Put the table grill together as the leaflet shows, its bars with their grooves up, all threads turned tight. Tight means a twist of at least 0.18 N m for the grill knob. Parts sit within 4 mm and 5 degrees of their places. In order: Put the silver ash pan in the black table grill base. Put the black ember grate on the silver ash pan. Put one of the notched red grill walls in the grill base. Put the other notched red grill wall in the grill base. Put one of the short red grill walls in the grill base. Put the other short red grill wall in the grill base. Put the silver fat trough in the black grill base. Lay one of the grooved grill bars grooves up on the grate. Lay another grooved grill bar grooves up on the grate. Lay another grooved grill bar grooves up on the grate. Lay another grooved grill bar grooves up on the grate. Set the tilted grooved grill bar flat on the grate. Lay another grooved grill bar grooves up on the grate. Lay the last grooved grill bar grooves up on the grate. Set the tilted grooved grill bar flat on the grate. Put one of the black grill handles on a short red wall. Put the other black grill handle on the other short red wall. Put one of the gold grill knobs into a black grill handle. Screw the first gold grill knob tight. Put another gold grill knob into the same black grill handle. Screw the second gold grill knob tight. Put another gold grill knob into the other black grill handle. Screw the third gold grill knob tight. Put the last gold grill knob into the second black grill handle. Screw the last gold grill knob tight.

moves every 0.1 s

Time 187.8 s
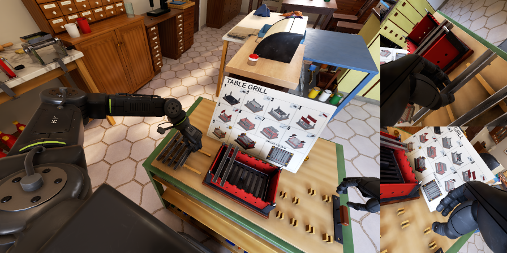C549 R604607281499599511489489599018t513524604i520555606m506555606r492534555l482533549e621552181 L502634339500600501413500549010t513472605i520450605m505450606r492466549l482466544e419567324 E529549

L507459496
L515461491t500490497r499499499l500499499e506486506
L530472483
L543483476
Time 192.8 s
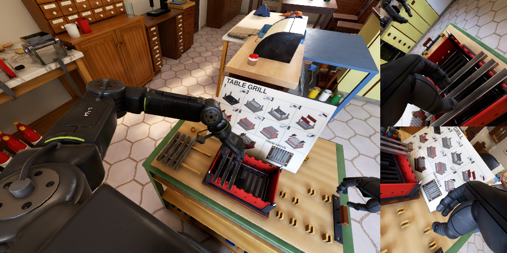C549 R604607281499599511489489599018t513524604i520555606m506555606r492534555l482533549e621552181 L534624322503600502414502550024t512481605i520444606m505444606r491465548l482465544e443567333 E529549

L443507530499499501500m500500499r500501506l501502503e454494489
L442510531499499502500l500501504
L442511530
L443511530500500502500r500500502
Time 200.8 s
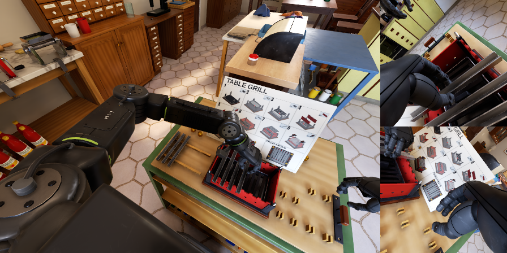C549 R604606281499599511489489599018t513524604i520555606m506555606r492534555l482533549e621552181 L551630313503600498411504545010t512472604i520450606m505449605r491464547l482465543e458572334 E529549

L499506500
L499506500
L499505500
L499505499e502500500
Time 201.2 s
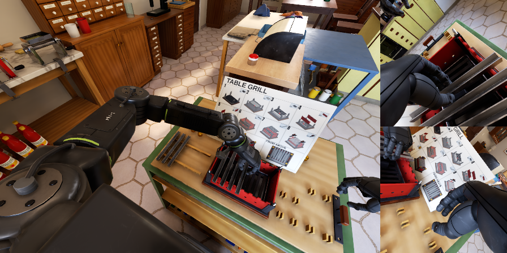C549 R604606281499599511489489599018t513524604i520555606m506555606r492534555l482533549e621552181 L551632313503600498411504545010t513473605i520451606m505450605r491464547l482465543e458573333 E529549

L498503499
L498502499
hold
hold
Lt501495499i499503499m500502499
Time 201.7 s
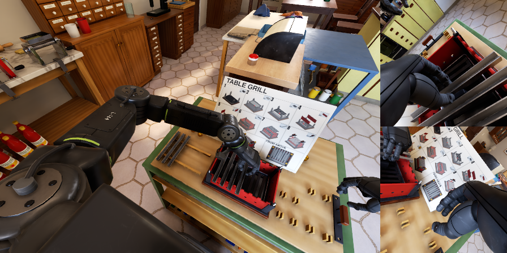C549 R604606281499599511489489599018t513524604i520555606m506555606r492534555l482533549e621552181 L551633313503600498411504545010t513473605i520451606m505450605r491464547l482465543e458573333 E529549

L499500500t500501500i500501500m500501500
Li500499500m500499500
Lt500502500i500498500m500498500
Lt500502500i500498500m500497500
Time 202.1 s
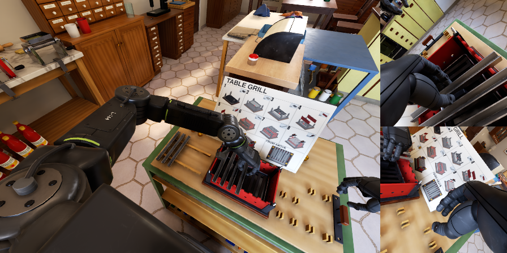C549 R604606281499599511489489599018t513524604i520555606m506555606r492534555l482533549e621552181 L551633313503600498411504545013t513474605i520449606m505448605r491464547l482465543e458573333 E529549

Lt500503500i500497500m500497500
Lt500506500i500496500m500497500
Li500497500m500499500
Lt500507500
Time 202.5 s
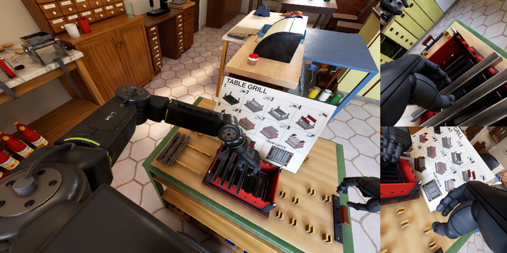C549 R604607281499599511489489599018t513524604i520555606m506555606r492534555l482533549e621552181 L551633313503600498411504545017t513475604i520445606m505445605r491464547l482465543e458573333 E529549

Lt500507501
Lt500508501
L499499499t500508501
L497490500t500509501
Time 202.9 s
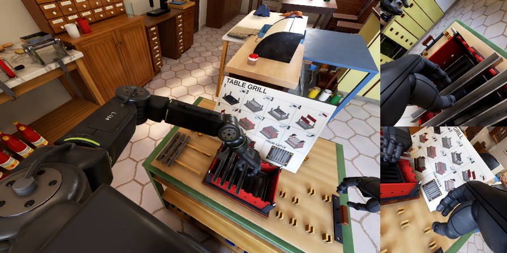C549 R604606281499599511489489599018t513524604i520555606m506555606r492534555l482533549e621552181 L551633313503600498411504545019t512476604i520445606m505445605r491464547l482465543e458573333 E529549

L495474502t500509501
L484467508
L467473517500501500500t500503501
L452487525t500496500i500499500r500502502l500502502
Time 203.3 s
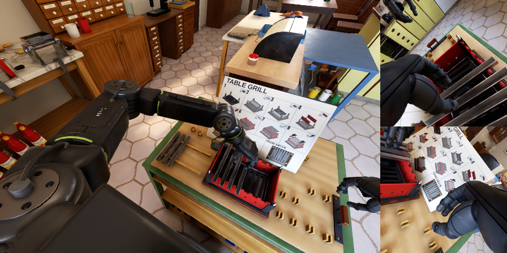C549 R604606281499599511489489599018t513524604i520555606m506555606r492534555l482533549e621552181 L545623317503600499411504545026t513484605i520445606m505445605r491464547l482465543e452568334 E529549

L443499529500502501500t500494499m500499500r500501503l500501502e447494494
L440506531t500494499i500500499r500502506l501502505e449494491
L440508531500502502500l500501503
L440509531t500498500r500500502
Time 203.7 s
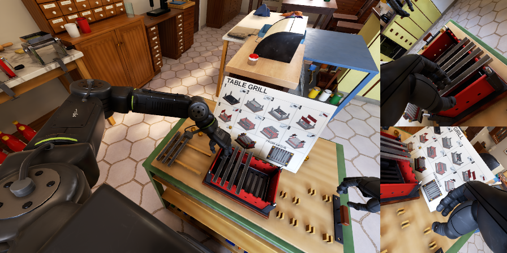C550 R604606281499599511489489599018t513524604i520555606m506555606r492534555l482533549e621552181 L525625327503600499412503547020t513478604i520445605m505445605r491466553l482467547e434566331 E529549

L440509531r500500502l500500501
L440510531501501501500l501500501
L440510531501501502500r500501502
L442513531501502502500r500500502l500500501
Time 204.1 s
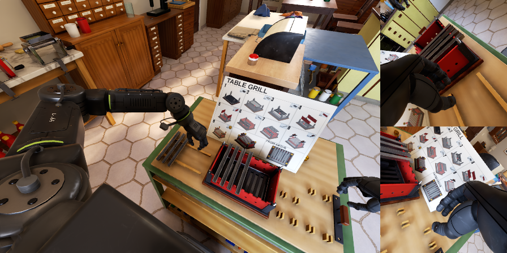C549 R604606281499599511489489599018t513524604i520555606m506555606r492534555l482533549e621552181 L504628338501600500412501548020t513477605i520445605m505444605r492466554l482467548e420566325 E529549

L445520529l500500502e477498486
L455529523e488501492
L472539514
L486536506
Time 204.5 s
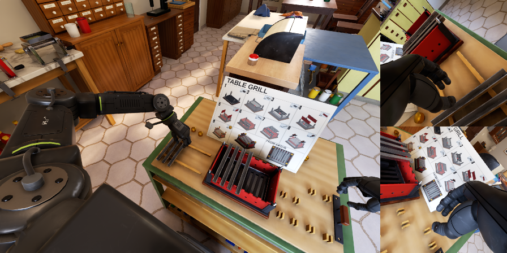C549 R604606281499599511489489599018t513524604i520555606m506555606r492534555l482533549e621552181 L490639346501600499413501549020t513477605i520445605m505444605r492466556l482467550e414566321 E529549

L495524501
hold
hold
L500499499
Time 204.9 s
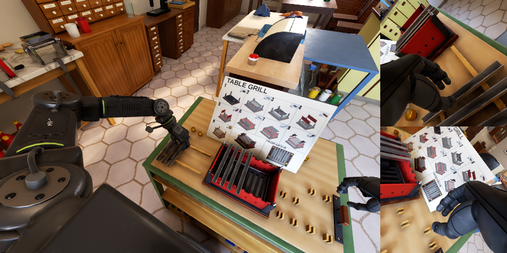C549 R604606281499599511489489599018t513524604i520555606m506555606r492534555l482533549e621552181 L489643346500600500413500549020t513477605i520445605m505444605r492466556l482467550e415569322 E529549

hold
L500502500
L500506499501500501500
L500511499
L500513499
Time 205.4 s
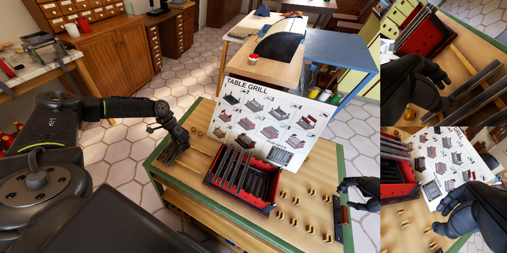C549 R604606281499599511489489599018t513524604i520555606m506555606r492534555l482533549e621552181 L489645346500600500413499549020t513477605i520445605m505444605r492466556l482467550e416569322 E529549

L500513499
L500511499
L500508499
L499505499
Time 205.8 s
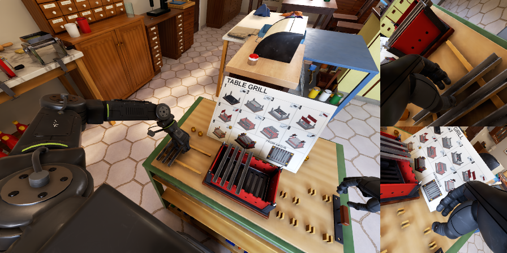C550 R604606281499599511489489599018t513524604i520555606m506555606r492534555l482533549e621552181 L489650346499600500413499549020t513477605i520445605m505444605r492466556l482467550e417571322 E529549

hold
hold
L500500500
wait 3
Lt500495500i500504500m501505500
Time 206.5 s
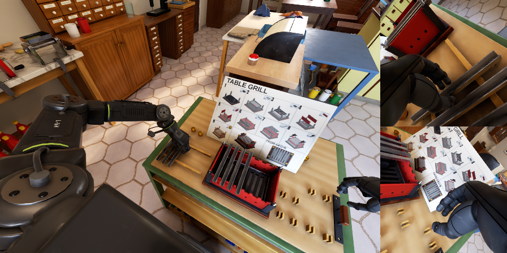C549 R604606281499599511489489599018t513524604i520555606m506555606r492534555l482533549e621552181 L489650346499600501413499549020t513477605i520445605m505444605r492466556l482467550e417572322 E529549

hold
Lt500497500i500504500m500505500
Lt500502500i500504500m500505500
Lt500502500i500504500m500501500
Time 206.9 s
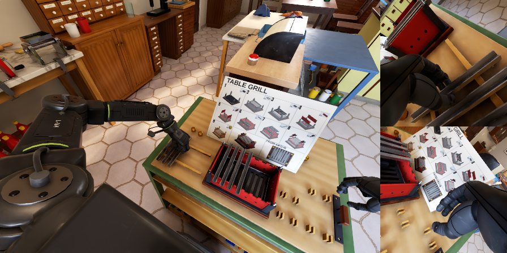C549 R604606281499599511489489599018t513524604i520555606m506555606r492534555l482533549e621552181 L489650346499600501413499549013t513474605i520449605m505449606r492466556l482467550e417572322 E529549

Li500505500
Li500505500
Lt500495499i499501499m500503499
Lt501489497i499502498m499505498r500500498l500500498
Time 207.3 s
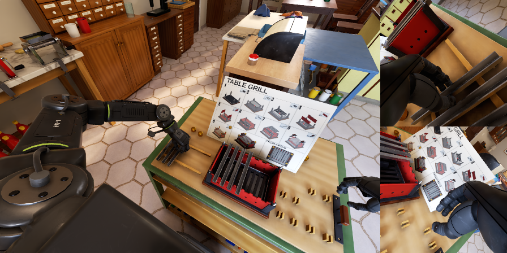C549 R604606281499599511489489599018t513524604i520555606m506555606r492534555l482533549e621552181 L489650346499600501413499549013t513476605i520453606m506450605r492466556l482467550e417572322 E529549

Lt501488497i499502498m499506498l501500498
L499499499i499504498r500500497
L500497499t501491498i499505499l501499498
L500495499r500500498
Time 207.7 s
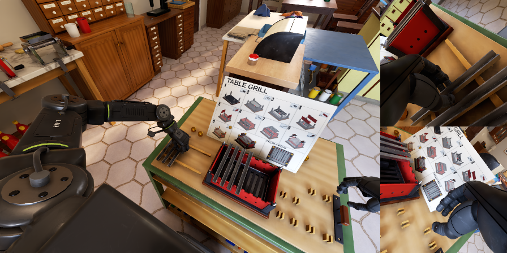C550 R604606281499599511489489599018t513524604i520555606m506555606r492534555l482533549e621552181 L489650346499600501413499549010t513474604i520451605m505452605r492466553l483467548e417572322 E529549

L500492499r500500498l500500498
L499484499
L499473499t500491497r500500498l500500498
L499464499
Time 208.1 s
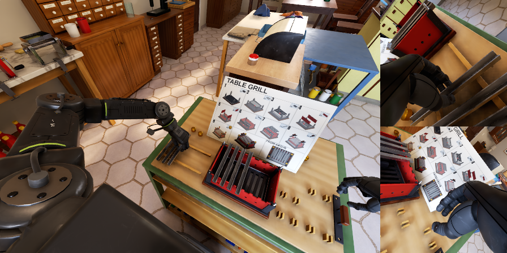C550 R604606281499599511489489599018t513524604i520555606m506555606r492534555l482533549e621552181 L489645346499600501413499549010t513474605i520452605m505452605r492466551l482467546e416570321 E529549

L500459499r500500498l500499498
L500457499
L501456499r500499498
L506457496e496485500
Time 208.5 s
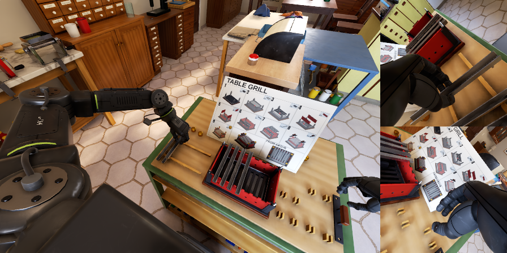C549 R604606281499599511489489599018t513524604i520555606m506555606r492534555l482533549e621552181 L489631346500600501413499549010t512474604i520452605m505452605r492466549l482466544e412564320 E529549

L516460491e501487503
L530469483e511492509
L544481475e522498515
L553492470r500499499l500499499
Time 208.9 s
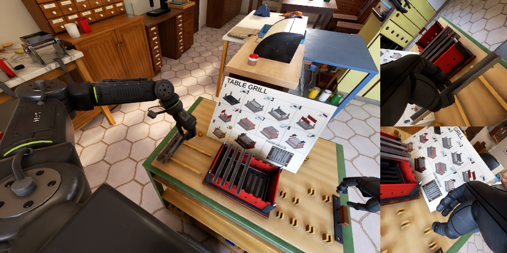C549 R604606281499599511489489599018t513524604i520555606m506555606r492534555l482533549e621552181 L498619341499600501413499548010t512474604i520452605m505452605r492465548l482466544e415561323 E529549

L556498468
L557499468
L557499467
L557499467e548505517
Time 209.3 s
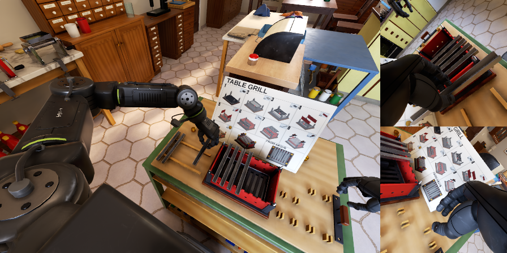C550 R604606281499599511489489599018t513524604i520555606m506555606r492534555l482533549e621552181 L518619330499600501413499549010t512474604i520452605m505452605r492464547l482465543e428563330 E529549

L557499467e552504515
L557499467e554504512
L558499467e557504509
L556502468e558504505
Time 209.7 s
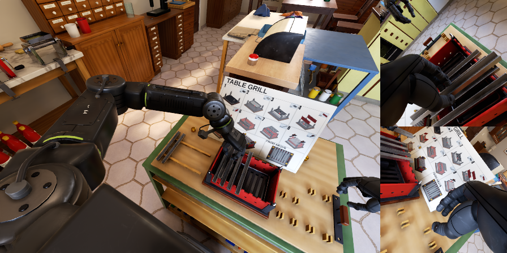C549 R604607281499599511489489599018t513524604i520555606m506555606r492534555l482533549e621552181 L539619319499600500413499549010t512474604i520452605m505452605r492464547l482465543e447565334 E529549

L554505469e557505501
L545513474
L531524482
L516527490
